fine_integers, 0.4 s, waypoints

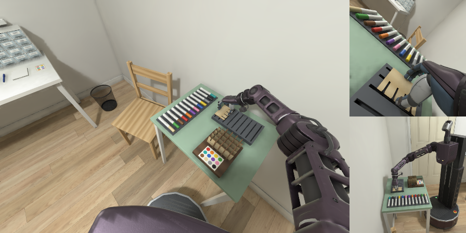R 641 -116 35, 0 0 -100, 52 86 0, 47, tips 12 6 105, 20 64 105, 5 66 105, -8 34 51, -18 34 46. Base. Camera 123 19 569, 59 17 -79, 28 -96 0
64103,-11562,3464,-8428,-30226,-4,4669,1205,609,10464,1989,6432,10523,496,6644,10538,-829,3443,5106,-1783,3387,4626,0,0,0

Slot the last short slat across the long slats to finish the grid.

64779,-10320,3264,-8358,-30264,26,3191,1242,1081,10468,1982,6340,10521,492,6491,10525,-838,3402,5134,-1744,3362,4664,30,-44,13
